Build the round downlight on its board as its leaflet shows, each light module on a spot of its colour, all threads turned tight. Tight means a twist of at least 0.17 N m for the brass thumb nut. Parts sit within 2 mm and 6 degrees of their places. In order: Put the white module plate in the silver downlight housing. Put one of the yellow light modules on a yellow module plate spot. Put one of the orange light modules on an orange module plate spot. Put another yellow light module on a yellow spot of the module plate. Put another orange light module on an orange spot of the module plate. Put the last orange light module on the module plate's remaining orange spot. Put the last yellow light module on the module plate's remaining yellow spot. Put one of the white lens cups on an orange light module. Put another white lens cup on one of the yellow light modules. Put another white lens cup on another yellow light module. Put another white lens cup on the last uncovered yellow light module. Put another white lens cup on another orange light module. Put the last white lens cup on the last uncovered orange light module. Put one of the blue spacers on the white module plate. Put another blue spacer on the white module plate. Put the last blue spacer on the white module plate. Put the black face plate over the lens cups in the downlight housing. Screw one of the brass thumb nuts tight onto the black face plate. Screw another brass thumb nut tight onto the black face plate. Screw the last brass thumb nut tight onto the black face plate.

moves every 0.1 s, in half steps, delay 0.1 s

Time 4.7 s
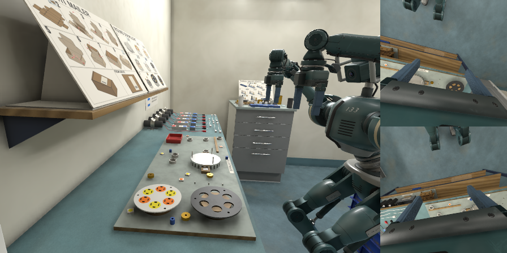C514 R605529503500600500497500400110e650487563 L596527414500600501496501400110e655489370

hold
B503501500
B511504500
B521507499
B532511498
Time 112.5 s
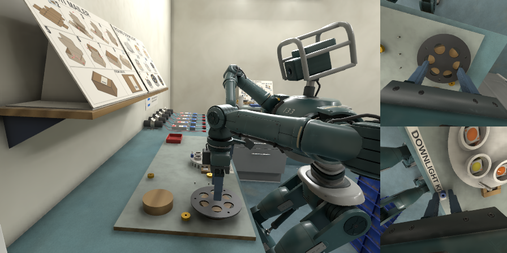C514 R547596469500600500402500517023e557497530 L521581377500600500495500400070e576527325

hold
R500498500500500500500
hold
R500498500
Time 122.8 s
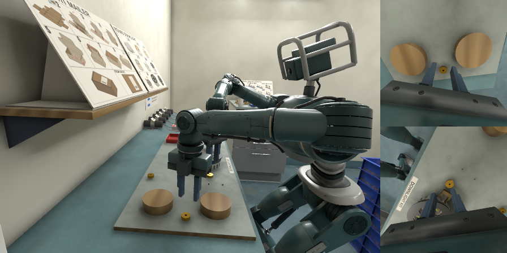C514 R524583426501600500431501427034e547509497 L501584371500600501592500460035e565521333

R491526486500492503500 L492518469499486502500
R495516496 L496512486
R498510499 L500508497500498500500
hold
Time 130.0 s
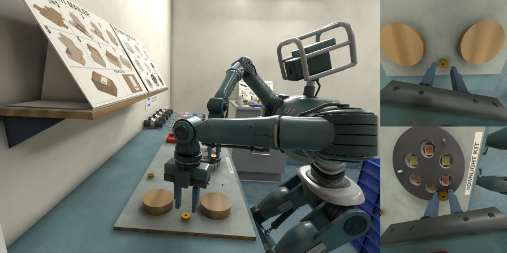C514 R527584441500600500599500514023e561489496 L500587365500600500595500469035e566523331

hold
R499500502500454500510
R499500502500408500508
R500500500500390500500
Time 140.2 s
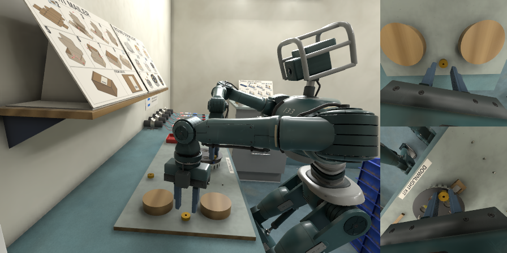C514 R527583441500600500433500426024e543518514 L500587365500600500595500469035e566523331

R500500503500608500500
R500500503500608500500
R500498503500608500500
R500498503502610501500
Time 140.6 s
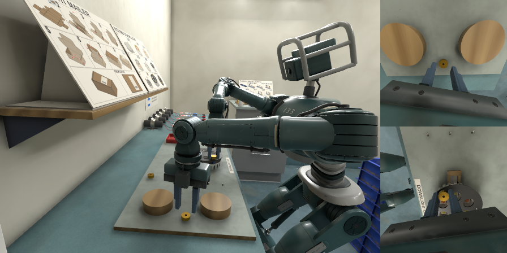C514 R527583441500600500400500498024e545513513 L500587365500600500595500469035e566523331

R502498501502608501500e513468488
R502498501500608500500
R502498501499608502500
R500498500499608502500 L500500500
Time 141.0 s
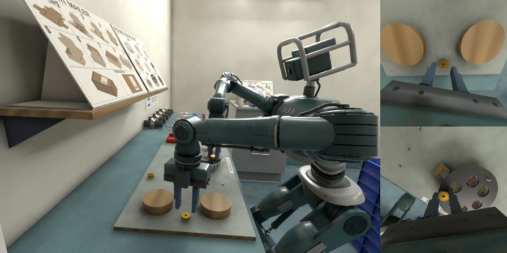C514 R527583441500600500430500571023e547508511 L500587365500600500595500469035e566523332

R500498500500608500500e517468483
R500498500500608500500
R500498500500608500500
R500498500500610500500
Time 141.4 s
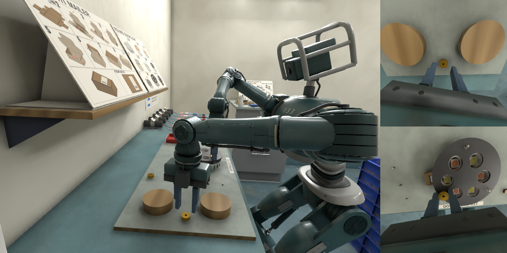C514 R527583441500600500503500600023e550501508 L500587365500600500595500469035e566523332

R500498500500610500500
R500496500500608500500
R500496500500606500500
R500496500500608500500e529466470
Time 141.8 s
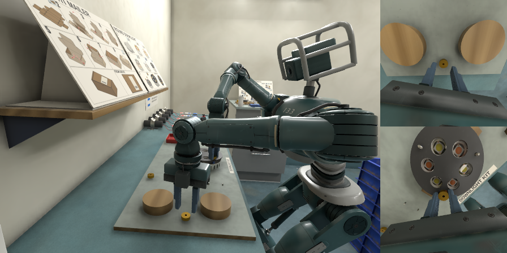C514 R527583441500600500575500566023e554496503 L500587365500600500595500469035e566523331

R500496500499608502500
R502496501502608501500
R502496501500600500500 L500500500
R500496500500564500500
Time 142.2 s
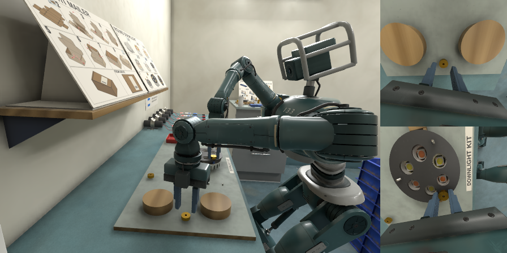C514 R527584441500600500600500491023e560489496 L500587365500600500595500469035e566523331

hold
hold
hold
R502496501500454500510
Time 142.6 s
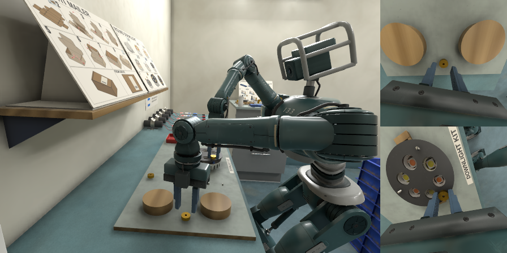C514 R527584441500600500596500473023e563488494 L499587365500600500595500469035e566523332

R502496501500410500508
R502500501500392500500
R500502500502392501500
R500502500503394500500
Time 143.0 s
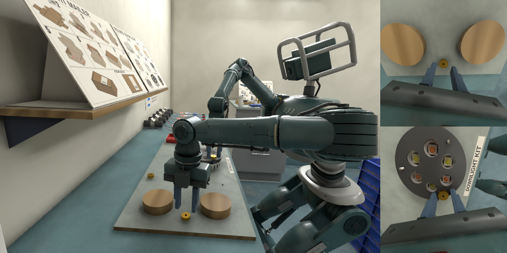C514 R527583441500600499593500536033e559491499 L500587365500600500595500469035e566523332

R500502500501392498500
R499502502500392500500
R500500500500392500500
R501500498500392500500
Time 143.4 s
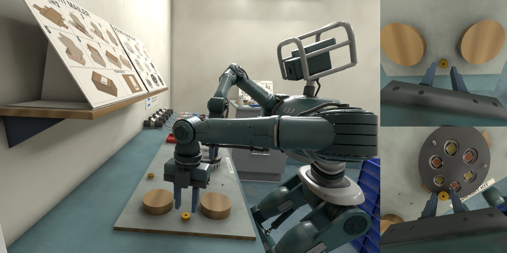C514 R527583441500600500538500592031e553497505 L500587365500600500595500469035e566523331

R500500500500392500500
R502502501502392501500
R500502500502392501500
R500500500501392498500e488524511
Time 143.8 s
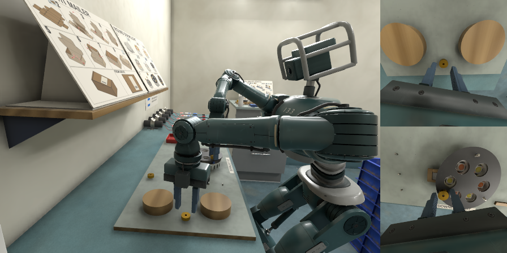C514 R527583441499600500459500591031e549504509 L500587365500600500595500469035e566523331

R499500502501394498500
R500500500500392500500
R500500500500392500500
R500500500501392498500
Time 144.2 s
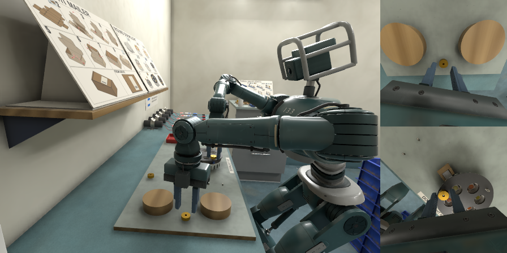C514 R527583441500600500406500533031e546510512 L500587365500600500595500469035e566523331

R500500500501392498500
R500502500500392500500e493518505
R500502500500390500500
R500500500500390500500
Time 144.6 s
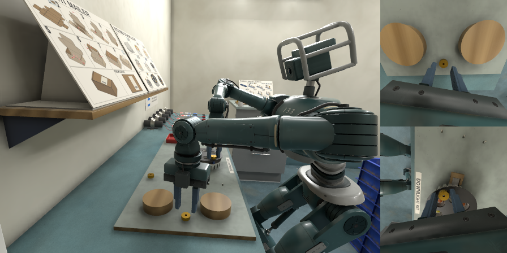C514 R527583441500600500411500454031e544515513 L500587365500600500595500469035e566523331

R500500500501392498500
R500500500501392498500
R501500498500392500500
R500500500500392500500e497512503
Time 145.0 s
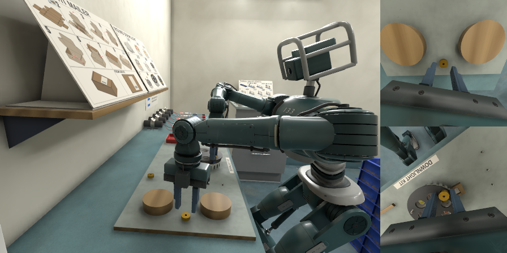C514 R527583441500600500473500404031e542520514 L500587365500600500595500469035e566523332

R500500500500392500500
R500500500500392500500
R500500500501406498483
R500500500500482500500
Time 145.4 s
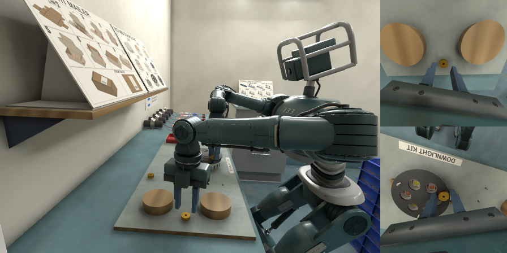C514 R527583441500600500550500414031e542523515 L500587365500600500595500469035e566523331

R500500500500562500500
R500500500500600500500e505478497
R500500500500608500500
R500500500502610501500
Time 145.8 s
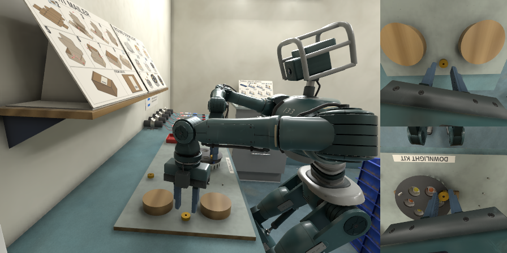C514 R527583441500600500509500400024e542522515 L500587365500600500595500469035e566523331

R500500500500610500500
R500500503500608500500
R500500503500608500500
R500500503502606501500e508474494
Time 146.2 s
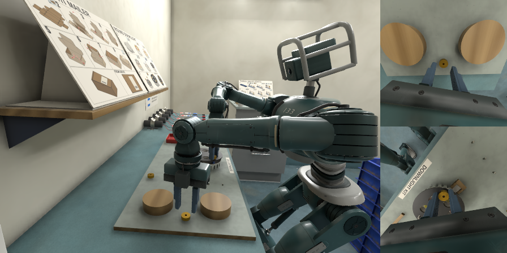C514 R527583441500600500433500425024e543519514 L500587365500600500595500469035e566523331

R500500503502608501500
R500500503499608502500
R500500503499608502500
R500498503500608500500e511472491
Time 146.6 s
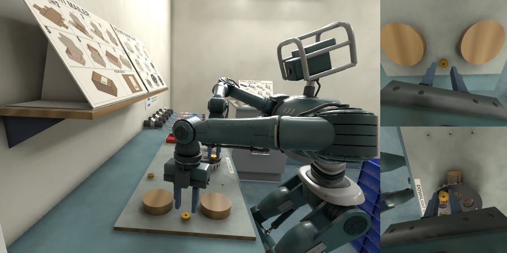C514 R527583441500600499400500497024e544514513 L500587365500600500595500469035e566523332

R500498503500608500500
R500498503500610500500
R502498501500608500500
R502498501501608498500e514470483
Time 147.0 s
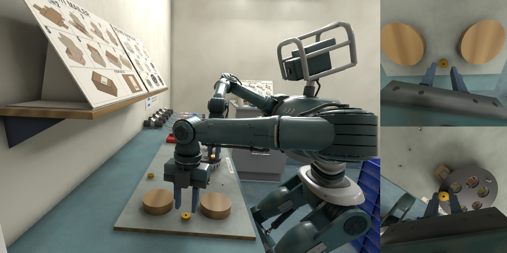C514 R527583441500600499437500577024e547507511 L500587365500600500595500469035e566523332

R502498501501608498500
R502498501500608500500
R502498501500608500500
R502498501500608500500
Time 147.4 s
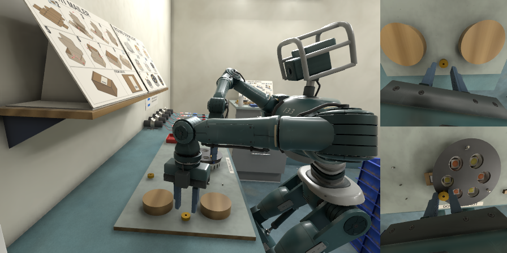C514 R527583441500600500503500600024e550503508 L499587365500600500595500469035e566523332

R502498501500608500500
R502498501500608500500e525466474
R502496501500608500500
R500496500500608500500
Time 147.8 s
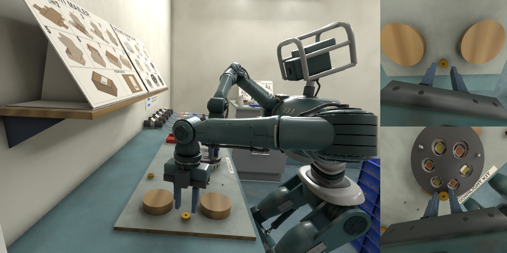C514 R527583441500600500575500566024e554496504 L499587365500600500595500469035e566523332

R500496500500608500500
R500496500500608500500
R500496500502600501500
R500496500502562501500
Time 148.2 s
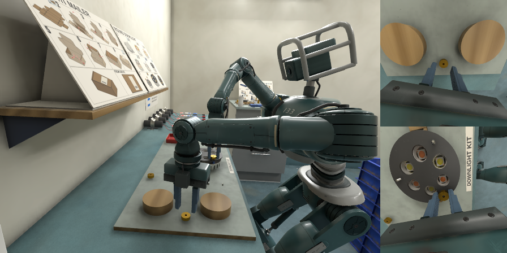C514 R527584441500600500600499492024e559490498 L499587365500600500595500469035e566523332

R500496500500522500500
hold
hold
R500496500500454500510
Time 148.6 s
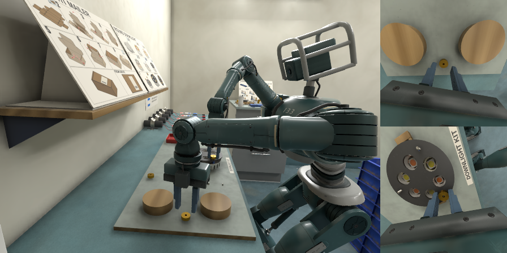C514 R527584441500600500596500474024e562489495 L499587365500600500595500469035e566523332

R500498500500408500507
R502500501500394500500
R502502501500392500500
R500502500500392500500
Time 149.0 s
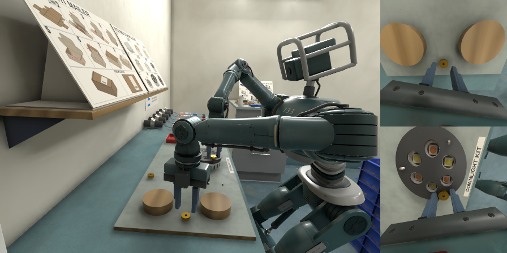C514 R527583441500600500593500536031e558492500 L499587365500600500595500469035e566523332

R500502500500392500500
R500500500502392501500
R501500498502392501500
R501500498501392498500
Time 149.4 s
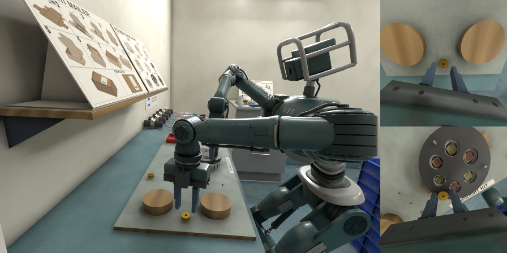C514 R527583441500600500527500596031e551500507 L500587365500600500595500469035e566523331

R500500500501392498500
R499500502500392500500e485524514
R500502500500392500500
R501502498500392500500
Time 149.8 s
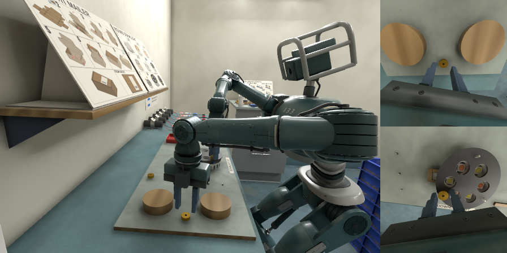C514 R527583441500600500458500591031e548505510 L500587365500600500595500469035e566523331

R500500500500392500500
R500500500500392500500
R500500500501392498500
R500500500501392498500e493520505
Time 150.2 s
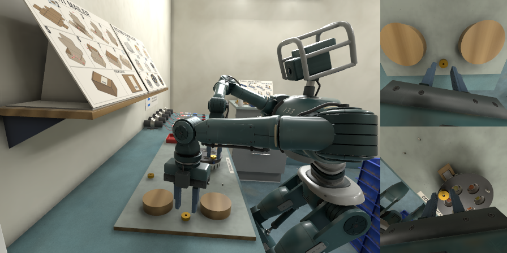C514 R527583441500600500405500531031e546511512 L500587365500600500595500469035e566523331

R500500500500392500500
R500500500500392500500
R500500500500392500500
R500502500500390500500
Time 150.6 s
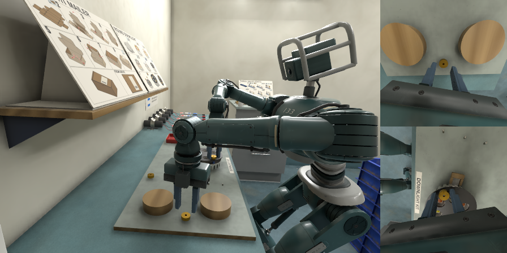C514 R527583441500600500412500452031e544516514 L500587365500600500595500469035e566523331

R500502500500390500500e495516503
R500500500500392500500
R500500500503392500500
R500500500503392500500
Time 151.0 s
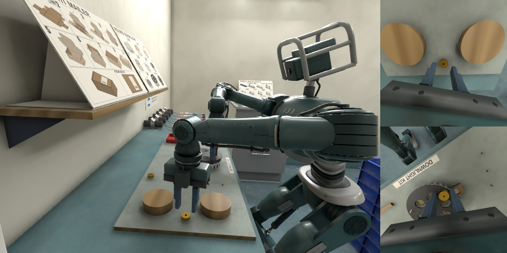C514 R527583441500600500475500403031e542520515 L500587365500600500595500469035e566523332

R501500498500392500500
R500500500500392500500
R500500500501408498484
R500500500500482500500e501494498
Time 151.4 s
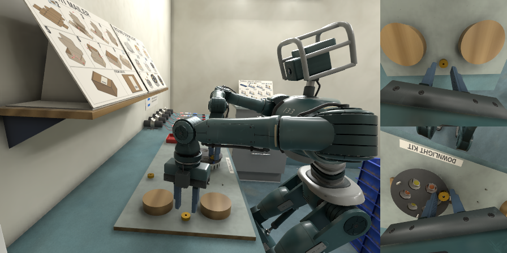C514 R527583441500600500552500415031e541524515 L500587365500600500595500469035e566523332

R500500500500562500500
R500500500500602500500
R500500500500610500500
R500500500500608500500
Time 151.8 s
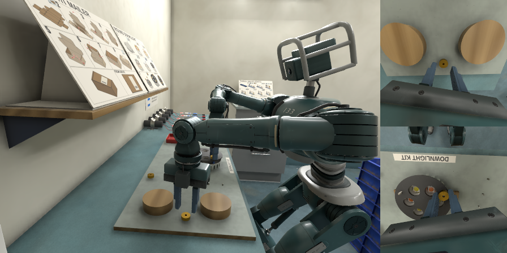C514 R527583441500600500511500401024e542523515 L500587365500600500595500469035e566523331

R500500500499608502500
R502500501499608502500e507476498
R500500503500608500500
R500500503500608500500
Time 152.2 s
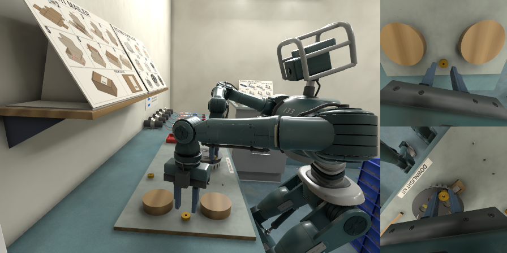C514 R527583441500600500435500424024e543519514 L500587365500600500595500469035e566523332

R500500503500608500500
R500500503500608500500
R500500503500608500500e509472492
R500500503500608500500
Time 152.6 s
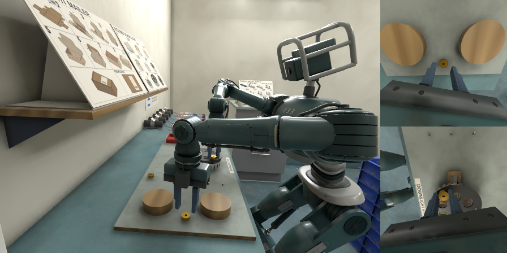C514 R527583441500600500400500505024e545513513 L499587365500600500595500469035e566523332

R502500501500608500500
R502500501500608500500
R502498501500608500500
R500498500500608500500e515470486
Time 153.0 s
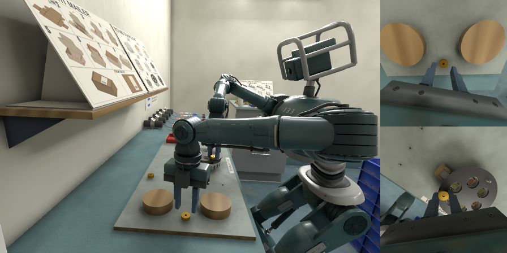C514 R527583441500600499428500569023e546509512 L500587365500600500595500469035e566523332

R500498500500608500500
R500498500500608500500
R500498500500608500500
R500498500500608500500
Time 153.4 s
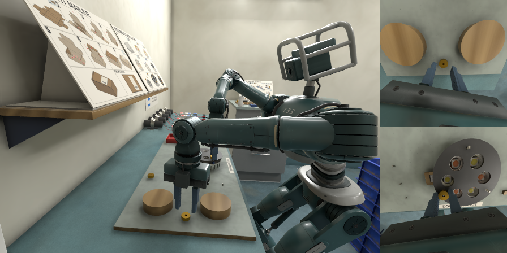C514 R527583441500600500501500600023e549504509 L500587365500600500595500469035e566523332

R500498500500608500500e523466477
R500498500500608500500
R500498500500608500500
R499498502500608500500
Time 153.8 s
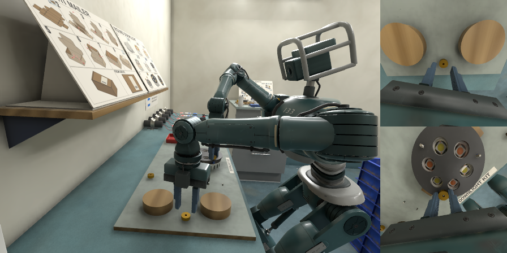C514 R527583441500600500573500568024e553497504 L500587365500600500595500469035e566523332

R499496502500604500500
R500500500500496500500
hold
hold
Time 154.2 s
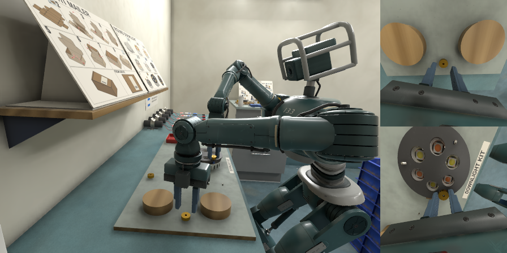C514 R527583441500600500590500544024e556494501 L500587365500600500595500469035e566523332

hold
hold
R500500500500544500500
R500500500500588500500
R500500500500604500500
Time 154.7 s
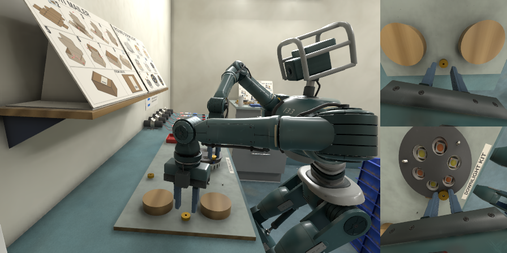C514 R527583441501600500594500533024e556494501 L499587365500600500595500469035e566523332

R500500500500598500500
R500500500500562500500
R500500500500524500510
R500500500500504500510
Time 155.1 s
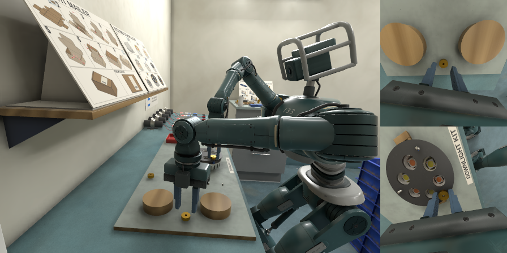C514 R527583441500600500595500470024e561489496 L500587365500600500595500469035e566523332

hold
hold
R500498500 L500502500
R502484501 L500518500
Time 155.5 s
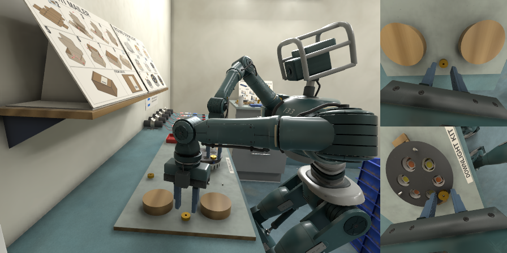C514 R527583441500600500595500468034e561489495 L500587365500600500595500469035e566523332

R502470504500498500500 L500532500
R500464518500492500500 L500534500
R502464537500486500540 L500528500
R504466562500480500540 L499518502
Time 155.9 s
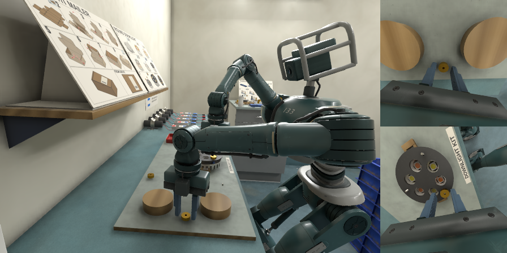C514 R527577444500600500596500472035e563487498 L499593365500600500595500469035e566525331

R505470582500474500540 L500512500
R506476593500472500540 L500506500
R505480597500472500540
R507482599501472498540
